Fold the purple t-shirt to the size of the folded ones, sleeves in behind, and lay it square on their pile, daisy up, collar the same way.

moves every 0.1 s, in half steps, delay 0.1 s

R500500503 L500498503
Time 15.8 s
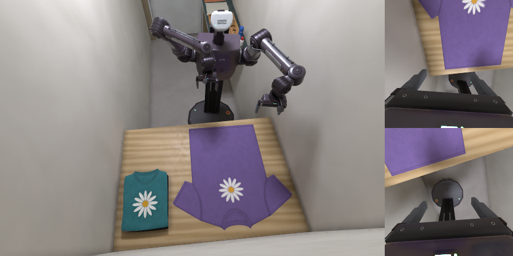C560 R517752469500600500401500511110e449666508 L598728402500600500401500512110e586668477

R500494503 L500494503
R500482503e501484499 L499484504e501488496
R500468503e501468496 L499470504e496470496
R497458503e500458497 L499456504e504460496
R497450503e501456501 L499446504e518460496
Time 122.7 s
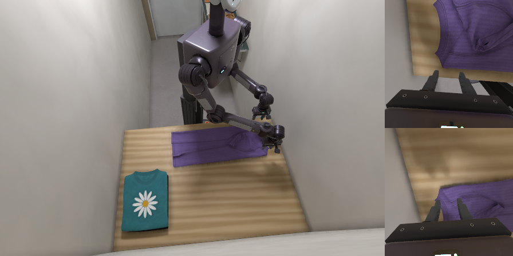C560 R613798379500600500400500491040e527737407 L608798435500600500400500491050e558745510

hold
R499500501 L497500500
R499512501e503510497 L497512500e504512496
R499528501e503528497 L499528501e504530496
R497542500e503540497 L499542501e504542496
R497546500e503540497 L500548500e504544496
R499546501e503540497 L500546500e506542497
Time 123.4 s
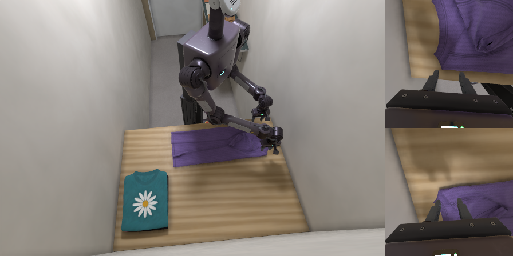C560 R613806379500600500400500491040e527744407 L608806435500600500400500491050e558753510

R499540501e504540499 L499538501e503542497
R497524500e503536500 L496524501e500536494
Le500518494
R499498501 L499500501
hold
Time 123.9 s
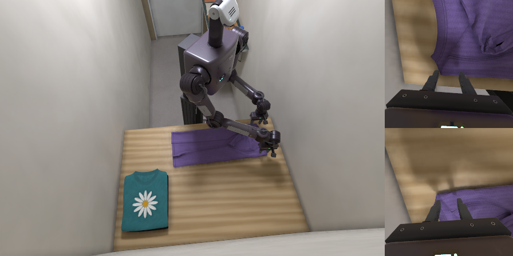C560 R613813379500600500400500491040e527751407 L608813435500600500400500491050e558760510

hold
hold
R499508504500500500510 L499508501
R500518508 L497518500501500501500
R500526511499500501500 L497526500500500503500
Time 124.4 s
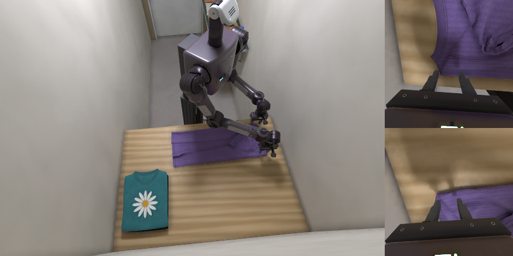C560 R613815380500600500400500491040e527751407 L608815435500600500400500491050e558760510

R501530513 L499530499500498503500
R501532510500500503500 L499534501500498503500
R500534506 L499534501
R499528501 L499528501
R497520503 L499520501500500500500
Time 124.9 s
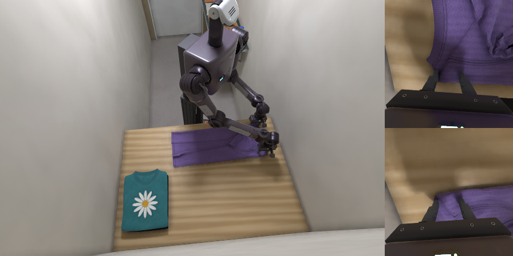C560 R613824382498600500400498491050e529750407 L608824435498600500401498490050e560760510

R497510503 L499510501
hold
R497506500 L499506501
hold
hold
